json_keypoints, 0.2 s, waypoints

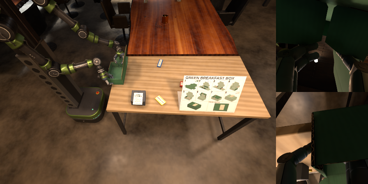R 557 -111 829, 46 4 -88, 2 100 6, 9, tips 0 -15 141, 12 13 142, -12 11 143. L 585 103 885, -6 -99 -11, 99 -5 -12, 38, tips 0 41 150, 12 -16 143, -12 -12 142. Base. Camera 939 -888 1817, -11 56 -82, 99 8 -7
{"right": {"points": [501.2, -116.2, 935.0, 556.7, -125.9, 828.0, 557.2, -96.5, 829.7], "thumb": [0.0, -14.8, 140.6], "index": [11.5, 12.6, 142.4], "middle": [-11.5, 10.9, 142.6]}, "left": {"points": [593.0, 222.2, 898.5, 614.5, 101.8, 881.5, 556.5, 104.7, 888.6], "thumb": [0.0, 41.4, 150.1], "index": [11.5, -16.1, 143.4], "middle": [-11.5, -12.4, 142.2]}, "base": [0.0, 0.0, 0.000]}

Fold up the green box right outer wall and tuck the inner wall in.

{"right": {"points": [505.5, -113.8, 933.7, 559.1, -122.2, 826.2, 559.5, -102.2, 826.7], "thumb": [0.0, -0.8, 135.6], "index": [11.5, 5.6, 140.4], "middle": [-11.5, 0.9, 139.6]}, "left": {"points": [587.0, 220.4, 882.9, 599.1, 100.2, 867.3, 557.7, 102.4, 874.7], "thumb": [0.0, 37.6, 149.3], "index": [11.5, -12.4, 142.5], "middle": [-11.5, -12.1, 142.2]}}
